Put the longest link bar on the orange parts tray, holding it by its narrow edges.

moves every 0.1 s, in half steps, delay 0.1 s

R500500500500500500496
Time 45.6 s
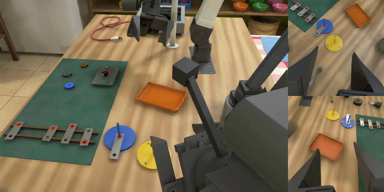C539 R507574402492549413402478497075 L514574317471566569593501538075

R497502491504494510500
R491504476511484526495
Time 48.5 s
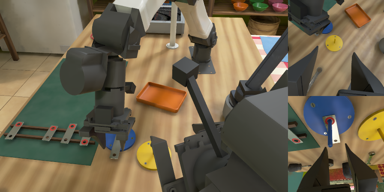C539 R485606334497589454599496485040 L514574316471566569593501538075

R500520500
R499512501499500499500
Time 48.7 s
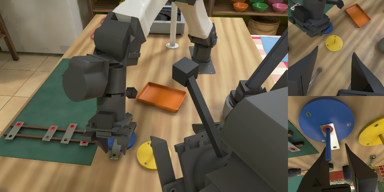C539 R486609334497588453599494484040 L514574317471566569593501538075

hold
hold
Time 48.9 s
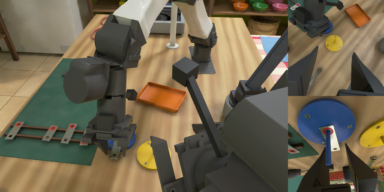C539 R486610334497588453599494484040 L514574317471566569593501538075

hold
R499506501500500500492
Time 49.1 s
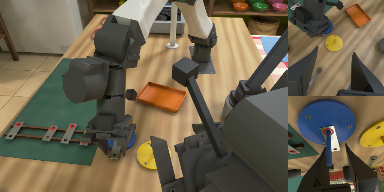C539 R486610334498588452599494484040 L514574317471566569593501538075

R496506501500500500460
R496506501
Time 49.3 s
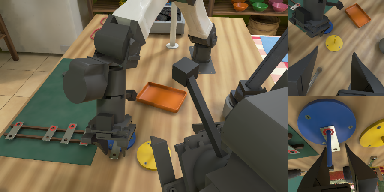C539 R485610334497588452599494484029 L514574316471566569593501538075

hold
hold
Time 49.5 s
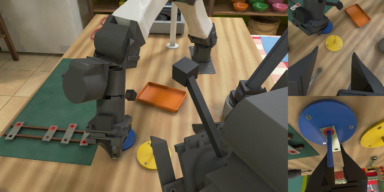C539 R485610334497588452599494484020 L514574317471566569593501538075

R499502501
R497488503
R496472501
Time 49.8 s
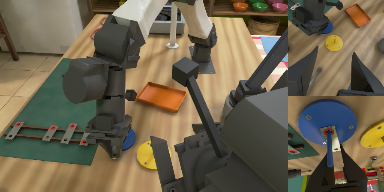C539 R485610334497588452599494484019 L514574317471566569593501538075

R497458500
R499450501
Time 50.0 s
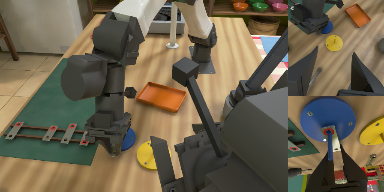C539 R485607334498588453599494484019 L514574317471566569593501538075

R499446501
R496442501
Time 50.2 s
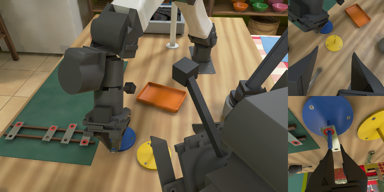C539 R485604334498588453599494484019 L514574317471566569593501538075

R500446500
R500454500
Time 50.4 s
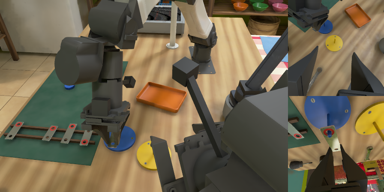C539 R485599334498588453599494484019 L514574317471566569593501538075

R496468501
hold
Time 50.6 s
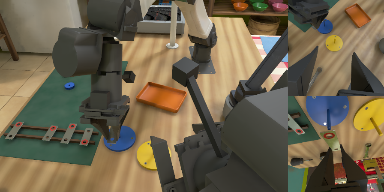C539 R485596335498588453598494484019 L514574317471566569593501538075

hold
hold
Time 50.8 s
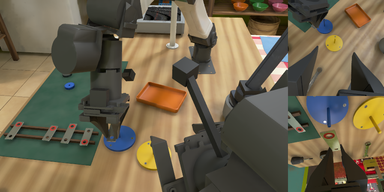C539 R485595334498588453599494484019 L514574317471566569593501538075

R511486512499494501500
R525484529499486501500
R543482556500478500500
